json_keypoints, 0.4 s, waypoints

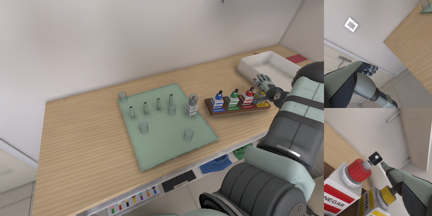R 338 -781 65, 35 -33 -88, 64 -61 48, 25, tips 47 87 62, 23 121 81, 4 129 86, -15 121 82. L 457 325 204, 0 0 -100, -100 0 0, 81, tips 13 10 103, 18 -89 104, 3 -89 105, -11 -90 102. Base. Head -33 48. Camera 119 -45 599, 56 -36 -75, -54 -84 0
{"right": {"points": [296.2, -741.4, 170.9, 323.5, -767.1, 54.7, 352.0, -794.4, 76.1], "thumb": [46.7, 87.4, 62.5], "index": [22.9, 121.1, 81.0], "middle": [3.9, 128.6, 85.9], "ring": [-14.7, 121.4, 81.7]}, "left": {"points": [457.1, 325.1, 324.1, 406.6, 325.2, 204.2, 507.2, 325.2, 204.0], "thumb": [12.6, 10.3, 103.3], "index": [17.7, -89.0, 104.3], "middle": [3.4, -89.5, 105.3], "ring": [-10.6, -90.1, 102.1]}, "base": [0.0, 0.0, 0.000], "head": [-0.574, 0.845]}

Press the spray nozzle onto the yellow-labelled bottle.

{"right": {"points": [293.2, -739.4, 146.2, 319.9, -765.3, 29.9, 348.4, -792.3, 51.1], "thumb": [47.0, 87.1, 62.1], "index": [22.6, 121.3, 80.9], "middle": [4.0, 128.7, 85.8], "ring": [-14.9, 120.9, 82.2]}, "left": {"points": [457.1, 327.3, 323.3, 406.6, 327.3, 203.4, 507.2, 327.3, 203.3]}}
